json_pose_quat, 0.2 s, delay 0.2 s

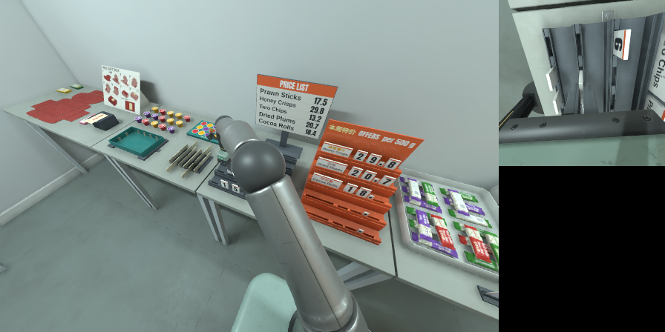R 450 488 109, 0 0 -100, 100 1 0, 5. Base. Camera 5 184 683, 62 28 -73, 42 -91 0
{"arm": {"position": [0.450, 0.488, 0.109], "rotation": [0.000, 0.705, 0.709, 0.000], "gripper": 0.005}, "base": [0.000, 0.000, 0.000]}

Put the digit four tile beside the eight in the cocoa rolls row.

{"arm": {"position": [0.457, 0.439, 0.182], "gripper": 0.000}}
